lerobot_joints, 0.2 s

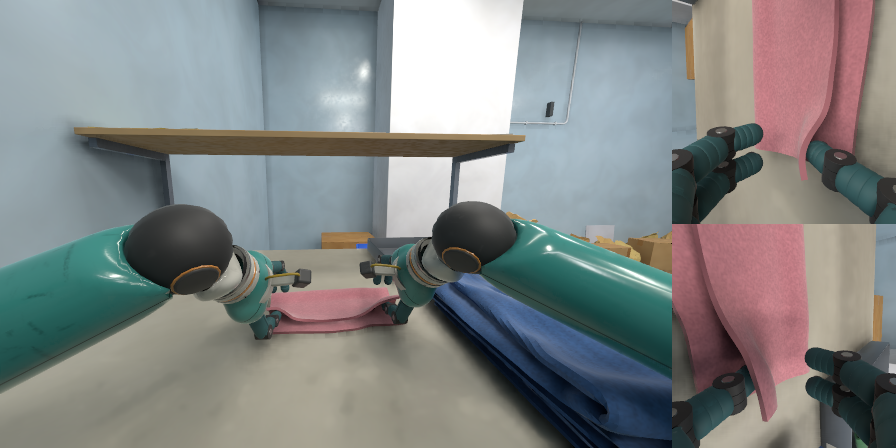R joints 45 36 -30 117 8 -75 51, 583 -143 45, 78 10 -62, 62 -2 78, 30, tips 0 -24 146, 12 23 146, -12 23 146. L joints 52 31 -41 115 4 -78 56, 566 57 46, 78 -17 -61, -61 3 -79, 30, tips 0 24 145, 12 -23 147, -12 -23 146. Torso joints 424. Base. Head -6 9. Camera 194 -9 236, 98 -10 -15, -10 -99 0
{"right_j1.pos": 44.9, "right_j2.pos": 36.1, "right_j3.pos": -29.8, "right_j4.pos": 116.5, "right_j5.pos": 8.4, "right_j6.pos": -75.4, "right_j7.pos": 51.0, "right_grip.pos": 24, "right_thumb_x.pos": 0.0, "right_thumb_y.pos": -24.2, "right_thumb_z.pos": 145.7, "right_index_x.pos": 11.5, "right_index_y.pos": 22.9, "right_index_z.pos": 146.4, "right_middle_x.pos": -11.5, "right_middle_y.pos": 23.0, "right_middle_z.pos": 146.3, "left_j1.pos": 51.7, "left_j2.pos": 30.8, "left_j3.pos": -40.5, "left_j4.pos": 115.4, "left_j5.pos": 4.3, "left_j6.pos": -78.5, "left_j7.pos": 56.0, "left_grip.pos": 24, "left_thumb_x.pos": 0.0, "left_thumb_y.pos": 24.4, "left_thumb_z.pos": 145.2, "left_index_x.pos": 11.5, "left_index_y.pos": -22.9, "left_index_z.pos": 146.5, "left_middle_x.pos": -11.5, "left_middle_y.pos": -22.7, "left_middle_z.pos": 146.2, "t1.pos": 423.8, "forward.pos": 0.0, "left.pos": 0.0, "turn_left.pos": 0.0, "pan.pos": -5.8, "tilt.pos": 8.6}

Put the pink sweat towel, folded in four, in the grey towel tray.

{"right_j1.pos": 43.8, "right_j2.pos": 36.3, "right_j3.pos": -29.9, "right_j4.pos": 118.7, "right_j5.pos": 7.8, "right_j6.pos": -76.6, "right_j7.pos": 51.4, "right_grip.pos": 24, "right_thumb_x.pos": 0.0, "right_thumb_y.pos": -25.1, "right_thumb_z.pos": 145.0, "right_index_x.pos": 11.5, "right_index_y.pos": 23.1, "right_index_z.pos": 146.5, "right_middle_x.pos": -11.5, "right_middle_y.pos": 23.4, "right_middle_z.pos": 146.5, "left_j1.pos": 50.7, "left_j2.pos": 30.8, "left_j3.pos": -40.9, "left_j4.pos": 117.4, "left_j5.pos": 3.5, "left_j6.pos": -79.8, "left_j7.pos": 56.3, "left_grip.pos": 24, "left_thumb_x.pos": 0.0, "left_thumb_y.pos": 24.2, "left_thumb_z.pos": 145.3, "left_index_x.pos": 11.5, "left_index_y.pos": -23.5, "left_index_z.pos": 146.5, "left_middle_x.pos": -11.5, "left_middle_y.pos": -22.9, "left_middle_z.pos": 146.2, "t1.pos": 423.8, "forward.pos": 0.0, "left.pos": 0.0, "turn_left.pos": 0.0, "pan.pos": -5.8, "tilt.pos": 8.6}
